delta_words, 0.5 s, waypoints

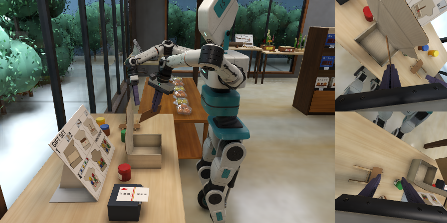R -184 521 1439, 16 92 -36, 20 -38 -90, 74. L -63 463 1196, -26 96 11, -81 -28 51, 2. Base. Camera 703, 1 37 93, 100 -1 0

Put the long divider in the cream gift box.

R left 38 down 107 away 19 tipaway 22 cw 11 tipleft 7 L left 24 down 82 near 64 tipnear 2 ccw 31 tipright 15 close 2
